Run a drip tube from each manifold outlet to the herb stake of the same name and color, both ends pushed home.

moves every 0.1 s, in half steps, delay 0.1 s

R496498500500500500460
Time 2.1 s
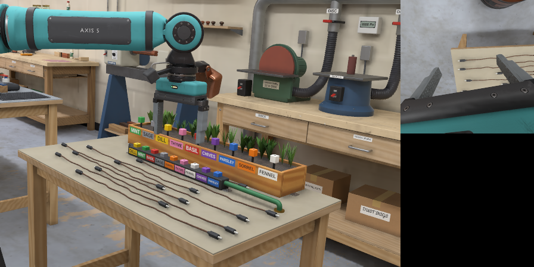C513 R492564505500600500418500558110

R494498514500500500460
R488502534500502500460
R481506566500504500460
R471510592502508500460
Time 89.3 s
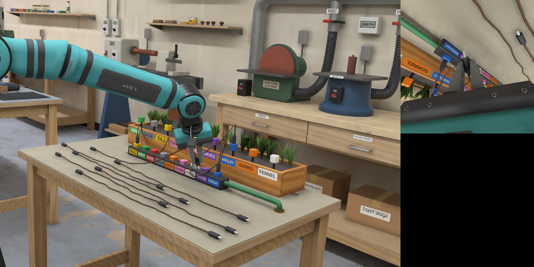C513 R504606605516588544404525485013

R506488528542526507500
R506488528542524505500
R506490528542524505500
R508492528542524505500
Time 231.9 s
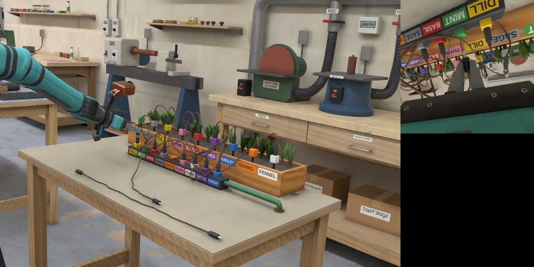C513 R449603683576539551444499583013

R528516516
hold
hold
hold
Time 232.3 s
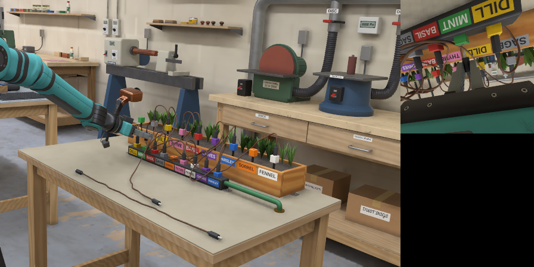C513 R455607687577538552444500583013

hold
hold
hold
R500496498
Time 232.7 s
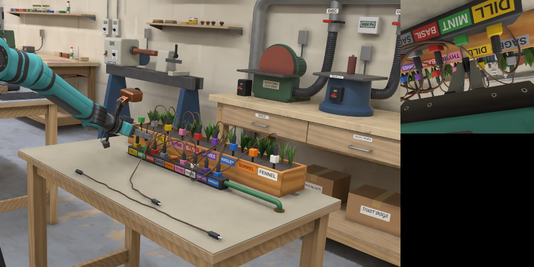C513 R455607687577538552444500583013

hold
hold
hold
hold
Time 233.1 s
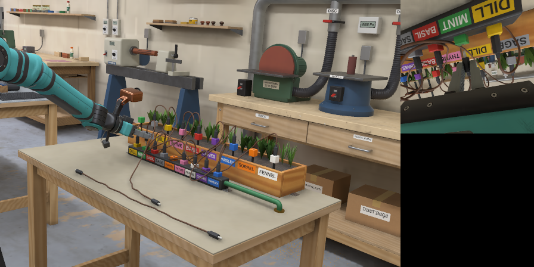C513 R455607687577538552444500583013

hold
hold
hold
hold
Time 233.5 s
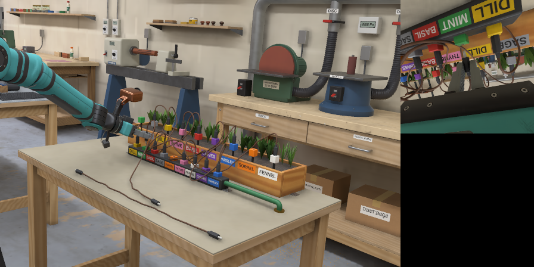C513 R455607687577538552444500583013

hold
hold
hold
hold
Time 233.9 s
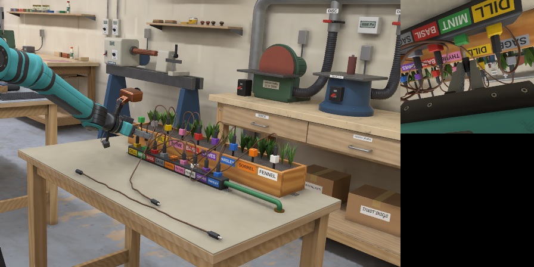C513 R455607687577538552444500583013

hold
hold
hold
hold
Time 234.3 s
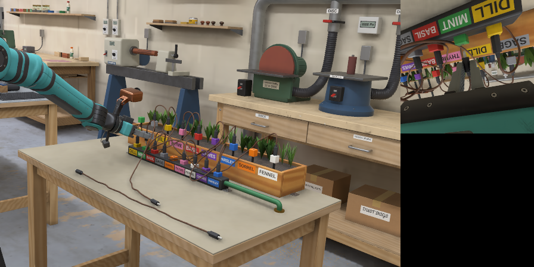C513 R455607687577538552444500583013

hold
hold
hold
hold
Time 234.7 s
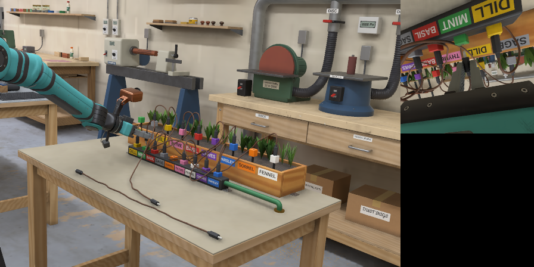C513 R455607687577538552444500583013

hold
hold
hold
hold
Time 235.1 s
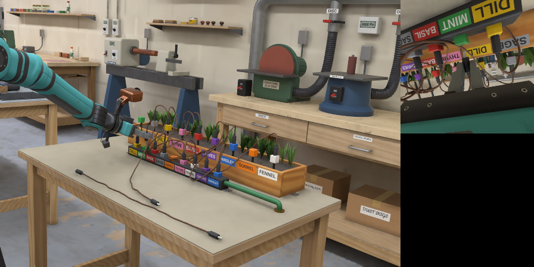C513 R455607687577538552444500583013

hold
hold
hold
hold
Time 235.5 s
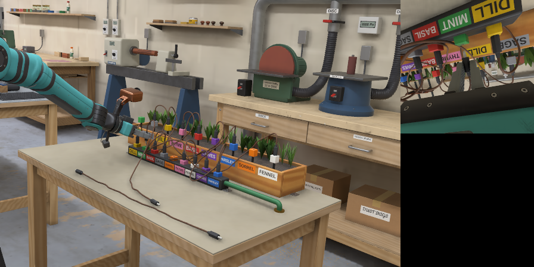C513 R455607687577538552444500583013

hold
hold
R500502498
R500508498498500502500
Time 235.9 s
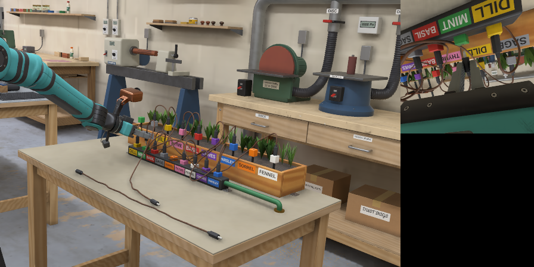C513 R455607687577538552444500583013

R500514500
R500516498
R500518498
R500518498
